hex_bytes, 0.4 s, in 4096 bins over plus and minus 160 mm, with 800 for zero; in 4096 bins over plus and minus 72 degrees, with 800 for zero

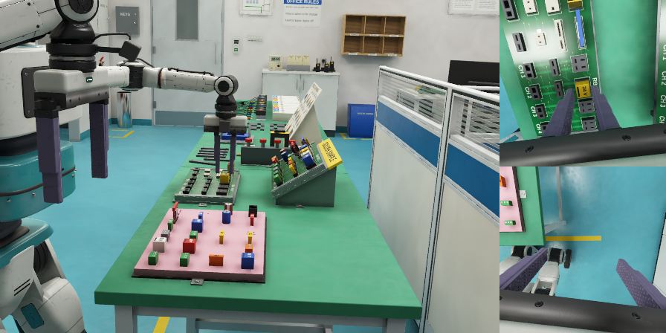R -250 219 774, 0 100 0, -19 0 -98, 128. L -66 405 1616, 0 100 0, 100 0 -4, 32. Base. Camera 1280, 1 24 97, 100 -3 0

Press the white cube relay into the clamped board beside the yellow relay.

80080080080080080000051877A6DE800800800ACC800800800
